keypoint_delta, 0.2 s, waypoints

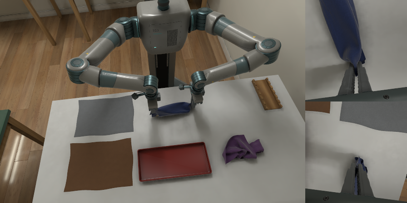R -52 983 522, 0 100 0, -12 0 99, 7. L 190 1043 583, 0 100 0, -11 0 99, 8. Base. Camera 1934, -5 86 51, 100 6 0

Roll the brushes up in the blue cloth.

R503506482501499505500499496 L500503500500500495499500504 B500500500
